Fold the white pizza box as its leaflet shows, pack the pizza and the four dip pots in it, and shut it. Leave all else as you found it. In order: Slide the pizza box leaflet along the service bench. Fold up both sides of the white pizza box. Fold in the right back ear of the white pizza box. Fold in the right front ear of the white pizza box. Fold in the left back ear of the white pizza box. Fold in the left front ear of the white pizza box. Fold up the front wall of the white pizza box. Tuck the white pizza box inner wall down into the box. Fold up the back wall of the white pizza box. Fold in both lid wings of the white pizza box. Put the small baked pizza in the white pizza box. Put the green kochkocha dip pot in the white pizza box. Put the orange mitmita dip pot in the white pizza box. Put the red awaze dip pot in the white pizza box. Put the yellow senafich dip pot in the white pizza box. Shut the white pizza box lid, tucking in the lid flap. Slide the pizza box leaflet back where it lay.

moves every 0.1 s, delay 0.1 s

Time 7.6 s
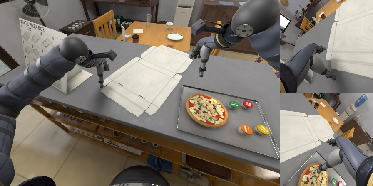C551 R558569342500600500504500600096t515488623i521606624m504606625r487607622l472604602e621557282 L458591349500600500497500400096t515512623i521394624m504394625r488393622l472396602e391576291

hold
R500498500 L500498500
R500494500e500494500 L500494500e500494500
R500489500e500488500 L500488500e500488500
R500484499e500483500 L500483499e500483500
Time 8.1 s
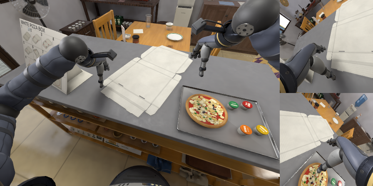C551 R558569342500600500504500600096t515488623i521606624m504606625r487607622l472604602e621557282 L458591349500600500497500400096t515512623i521394624m504394625r488393622l472396602e391577291

R500479499e500481500 L500479499e500481501
R500477500e499480501 L500477500e501480501
R500476500e499479501 L500477500e501479501
R500478500e500479500 L500479500e500479500
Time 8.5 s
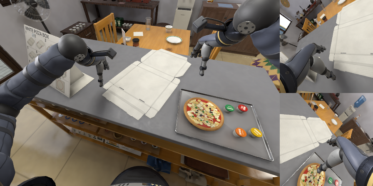C551 R558567342500600500504500600096t515488623i521606624m504606625r487607622l472604602e621557283 L458590349500600500497500400096t515512623i521394624m504394625r488393622l472396602e391577292

R500480500e500480500 L500480500e500480500
R500481500e500480500 L500480500e500480500
R500480500e500480500 L500480500e500480500
R500480500e500480500 L500481500e500480500
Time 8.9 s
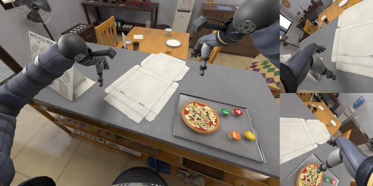C551 R558567342500600500504500600096t515488623i521606624m504606625r487607622l472604602e620557283 L458590349500600500497500400096t515512623i521394624m504394625r488393622l472396602e391576292

R500480499e500480500 L500480499e500481500
R500481499e500481500 L500481499e500481500
R500482500e500482500 L500482500e500482500
R500483500e500483500 L500483500e500482500
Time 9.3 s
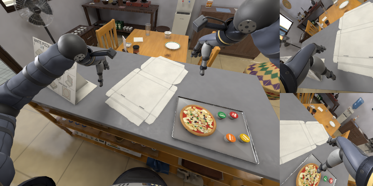C551 R558567342500600500504500600096t515488623i521606624m504606625r487607622l472604602e620557283 L458590349500600500497500400096t515512623i521394624m504394625r488393622l472396602e391576292

R500482500e500482500 L500482500e500482500
R500481500e500481500 L500481500e500482500
R500482500e500481500 L500481500e500482500
R500482500e500482500 L500482500e500482500
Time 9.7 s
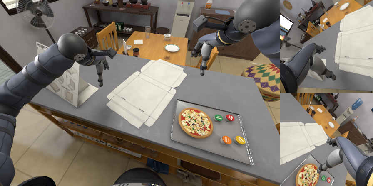C551 R558567342500600500504500600096t515488623i521606624m504606625r487607622l472604602e620557283 L458589349500600500497500400096t515512623i521394624m504394625r488393622l472396602e391576292

R500482500e500482500 L500483500e500482500
R500483500e500483500 L500483500e500482499
R500483499e501482499 L500483500e499481499
R500486499e501483498 L500486499e499483498
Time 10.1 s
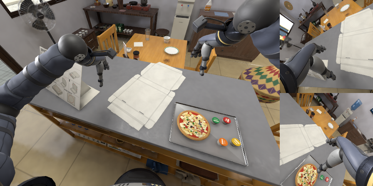C551 R558568342500600500504500600096t515488623i521606624m504606625r487607622l472604602e620557283 L458590349500600500497500400096t515512623i521394624m504394625r488393622l472396602e391576292

R500491500e501489499 L500491499e499489498
hold
hold
hold
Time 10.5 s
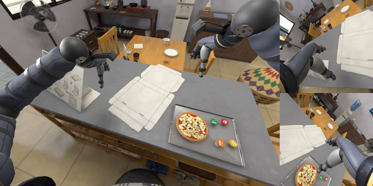C551 R558569342500600500504500600096t515488623i521606624m504606625r487607622l472604602e621557283 L458592349500600500497500400096t515512623i521394624m504394625r488393622l472396602e390576291

R500499500
hold
B500500501
B500500505
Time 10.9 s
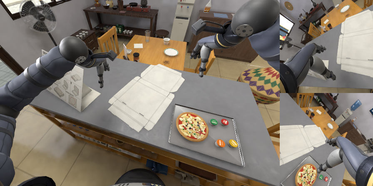C551 R558569342500600500504500600096t515488623i521606624m504606625r487607622l472604602e621557282 L458591349500600500497500400096t515512623i521394624m504394625r488393622l472396602e390576291

B500500514
B500500524
R498499500 L498500500 B500500534
R497499500 B500500542
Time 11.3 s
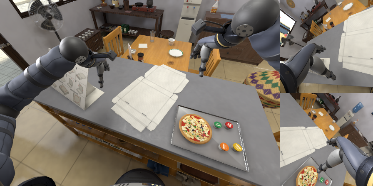C551 R558569342500600500504500600096t515488623i521606624m504606625r487607622l472604602e621557281 L458591349500600500497500400096t515512623i521394624m504394625r488393622l472396602e391576293

B500500550
B500500556
L499499499 B500500563
R499500500 B500500568
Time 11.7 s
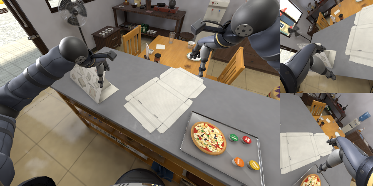C551 R558569342500600500504500600096t515488623i521606624m504606625r487607622l472604602e622557280 L457591349500600500497500400096t515512623i521394624m504394625r488393622l472396602e392576294

B500500573
B500500576
L499500500 B500500578
B500500579
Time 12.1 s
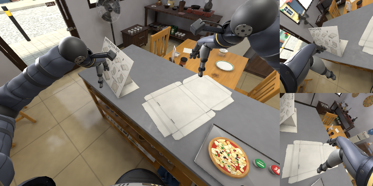C551 R558569342500600500504500600096t515488623i521606624m504606625r487607622l472604602e622557279 L457591348500600500497500400096t515512623i521394624m504394625r488393622l472396602e393576294

B500500579
B500500578
B500500576
B500500573
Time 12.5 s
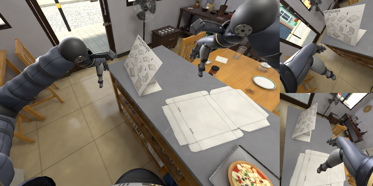C551 R558569342500600500504500600096t515488623i521606624m504606625r487607622l472604602e622557279 L457591349500600500497500400096t515512623i521394624m504394625r488393622l472396602e392576294

B500500568
B500500562
B500500556
B500500549
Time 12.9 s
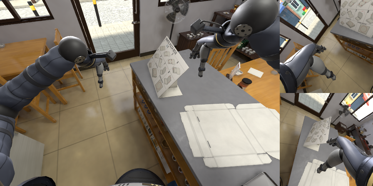C551 R558569342500600500504500600096t515488623i521606624m504606625r487607622l472604602e622557280 L457591349500600500497500400096t515512623i521394624m504394625r488393622l472396602e392576293

B500500541
B500500532
R502500499 L502500500 B500500523
B500500514
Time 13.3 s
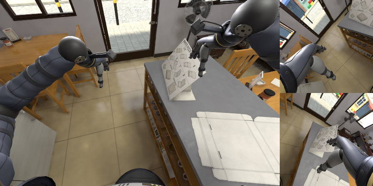C551 R558569342500600500504500600096t515488623i521606624m504606625r487607622l472604602e621557282 L457591349500600500497500400096t515512623i521394624m504394625r488393622l472396602e391576292

R503500499 L502499500 B502500504
B510500490
R501500501 B525499473
R502502504 L502502504 B538499459
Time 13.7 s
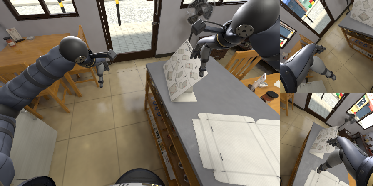C550 R558568343500600500504500600096t515488623i521606624m504606625r487607622l472604602e621557284 L458591349500600500497500400096t515512623i521394624m504394625r488393622l472396602e390576290

L504504508 B545498454
B543498455
B533499465
B518500482
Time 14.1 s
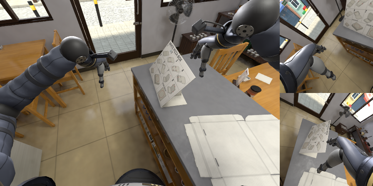C551 R558570342500600499504501600096t515488623i521606624m504606625r487607622l472604602e620556279 L458592348500600499497499400096t515512623i521394624m504394625r488393622l472396602e389576285

L497495489 B505500490
R495494487 L495495487 B500500482
R497495489 B499500466
R502499497 L502499498 B499500451
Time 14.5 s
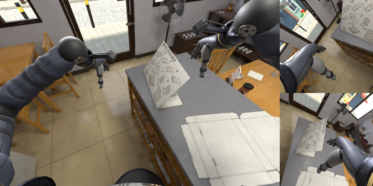C551 R558568341500600500504500600096t515488623i521606624m504606625r487607622l472604602e621556283 L458591348500600500496500400096t515512623i521394624m504394625r488393622l472396602e390576289

R506505507 L506503508 B500500440
B501500434
B500500435
B500500441
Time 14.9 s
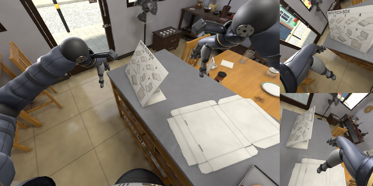C551 R559570342500600499504501600096t515488623i521606624m504606625r487607622l472604602e619557283 L458592348500600499497499400096t515512623i521394624m504394625r488393622l472396602e388576287

B500500450
B500500463
B500500480
R497501504 L498502503
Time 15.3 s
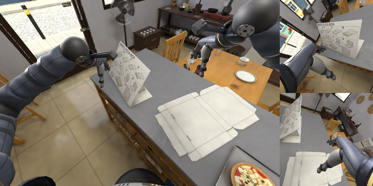C550 R559569342500600500504500600096t515488623i521606624m504606625r487607622l472604602e620557284 L458591349500600500497500400096t515512623i521394624m504394625r488393622l472396602e390576292

R496500502 L497501500 B500500500
L497499498 B500500498
B500500496
B500500493
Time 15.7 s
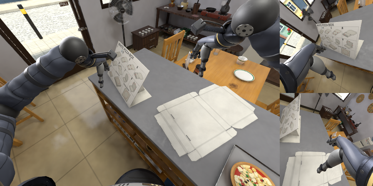C551 R558569342500600500504500600096t515488623i521606624m504606625r487607622l472604602e621557283 L458591349500600500497500400096t515512623i521394624m504394625r488393622l472396602e391576291

B500500491
B500500490
B500500489
B500500488
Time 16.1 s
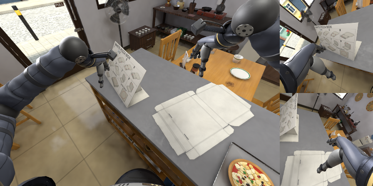C551 R558569342500600500504500600096t515488623i521606624m504606625r487607622l472604602e620557283 L458591349500600500497500400096t515512623i521394624m504394625r488393622l472396602e390576291

B500500487
B500500486
B500500485
B500500484
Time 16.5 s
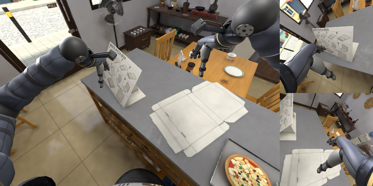C551 R558569342500600500504500600096t515488623i521606624m504606625r487607622l472604602e620557283 L458591349500600500497500400096t515512623i521394624m504394625r488393622l472396602e390576291

B500500483
B500500483
B500500483
B500500483
